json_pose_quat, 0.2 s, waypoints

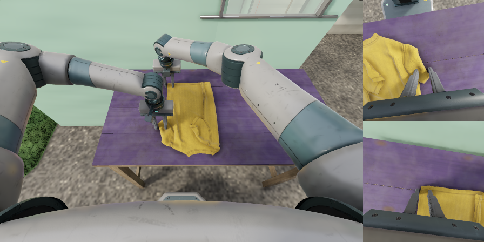R 757 69 21, 15 0 -99, 1 -100 0, 28. L 487 97 21, 0 0 -100, 0 100 0, 33. Base. Head 0 58. Camera 126 2 650, 53 0 -85, 0 -100 0
{"right": {"position": [0.757, 0.069, 0.021], "rotation": [0.001, 0.997, 0.003, 0.078], "gripper": 0.028}, "left": {"position": [0.487, 0.097, 0.021], "rotation": [0.002, 0.000, -1.000, 0.000], "gripper": 0.033}, "base": [0.000, 0.000, 0.000], "head": [0.000, 1.011]}

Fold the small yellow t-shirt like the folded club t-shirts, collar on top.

{"right": {"position": [0.758, 0.069, 0.014], "rotation": [0.000, 0.997, 0.003, 0.079]}, "left": {"position": [0.487, 0.097, 0.014], "rotation": [0.001, 0.000, -1.000, 0.001]}, "base": [0.000, 0.000, 0.001]}
